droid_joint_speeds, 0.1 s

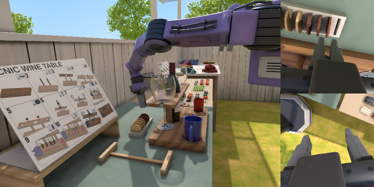R joints 153 74 46 117 -31 -106 12, 430 -297 1125, 10 18 -98, 87 -50 -1, 70. L joints 94 25 59 57 -35 -86 81, 605 210 866, -15 -9 -98, 53 -85 0, 14. Torso joints 772. Base. Camera -104 809 1153, 75 -62 -24, -64 -76 -5

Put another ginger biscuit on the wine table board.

[-0.01, -0.01, 0.00, -0.01, 0.00, 0.01, -0.01, 0.25, -0.24, -0.14, -0.03, -0.25, -0.05, 0.17, -0.17, 0.85, 0.000, 0.000, 0.000, 0.00]
